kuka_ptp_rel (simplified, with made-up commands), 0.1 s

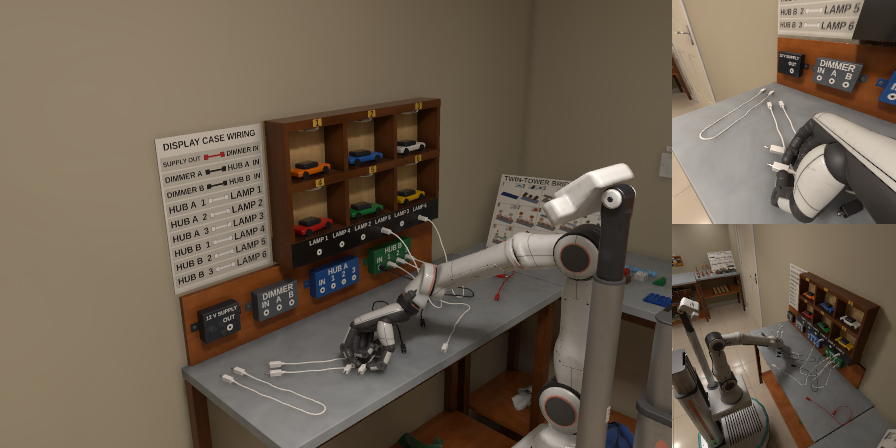R joints -6 -6 125 43 49 -56, 504 228 1, -20 47 -86, 92 38 -1, 1, tips 24 50 155, 26 83 157, 9 62 105, -14 57 94, -31 55 85. Torso joints 290. Base. Camera -475 1135 835, 72 -62 -31, -66 -75 -4

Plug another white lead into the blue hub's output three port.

GRIP(0.0)
